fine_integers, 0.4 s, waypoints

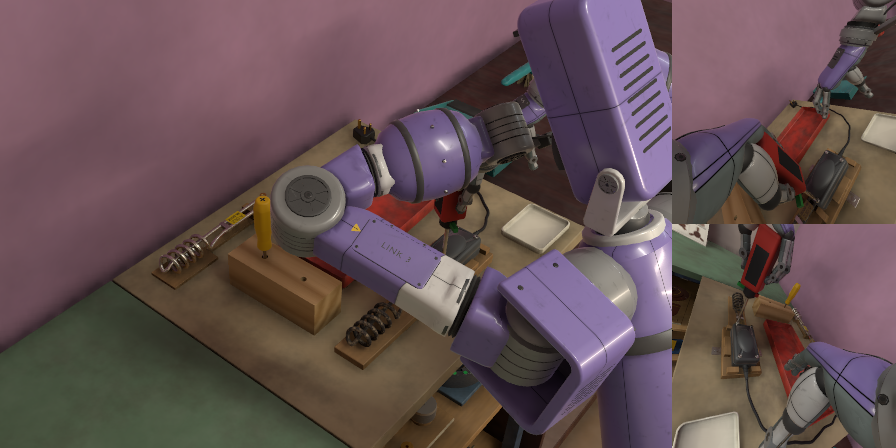R 461 -213 984, 0 1 -100, 48 88 1, 96, tips 15 -12 123, 21 106 124, 4 106 125, -13 107 122. L 385 -6 1064, 3 -2 -100, -97 24 -3, 35, tips 10 -24 124, 18 -73 125, 3 -75 126, -14 -67 121. Base. Camera -335 856 1926, 58 -50 -64, -64 -77 2
46124,-21327,98377,7841,30414,114,9600,1503,-1208,12305,2109,10569,12422,397,10637,12531,-1253,10676,12160,38546,-588,106449,-19336,24653,-546,3531,1022,-2367,12361,1845,-7273,12458,344,-7523,12563,-1375,-6716,12100,0,0,0

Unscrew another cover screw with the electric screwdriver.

46101,-21323,98401,7840,30412,111,9600,1492,-1201,12307,2113,10562,12425,393,10631,12533,-1256,10666,12164,38884,-2780,108077,-19335,24642,-540,2057,1918,-7953,9075,1990,-4074,11254,501,-5198,11741,-1168,-6263,11988,0,1,0
